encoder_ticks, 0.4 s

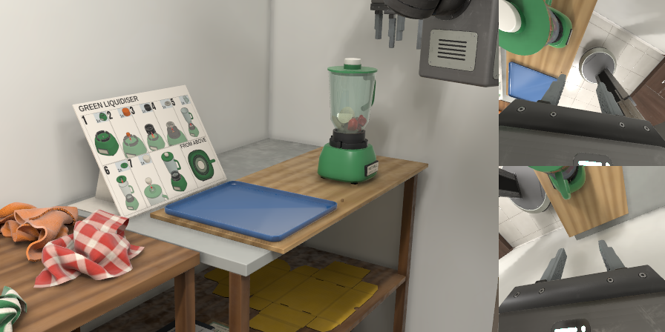R joints 119 10 -129 65 -72 39 37, 640 -199 405, 0 0 -100, 97 26 0, 61. L joints 121 -5 -99 105 -70 27 148, 401 -41 405, 0 0 -100, -81 -59 0, 58. Torso joints 922. Camera -840 1143 534, 83 -49 -26, -50 -86 1
3397,2157,583,2789,1232,2492,2470,61,3428,1995,926,3247,1249,2353,3734,58,922

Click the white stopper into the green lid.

done
